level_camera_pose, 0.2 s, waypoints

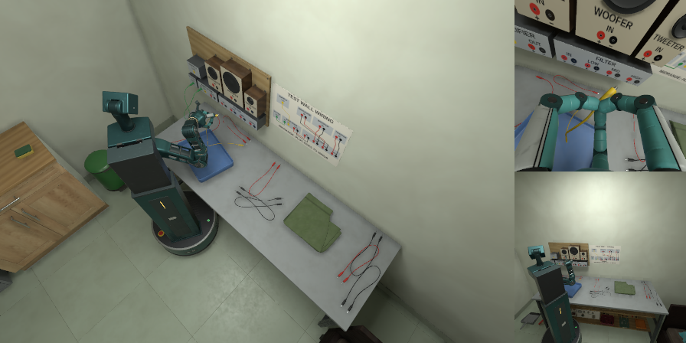R -269 1214 1109, 59 52 62, 65 16 -75, 0, tips 0 -10 137, 4 3 134, -9 5 138. Base. Camera 1620, 0 86 52, 100 0 0
R433804527559552562565516425000t500500500i500500500m500500500 B500500500

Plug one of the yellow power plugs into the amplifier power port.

R432791528561546565568513427003t500515488i486492487m520488481
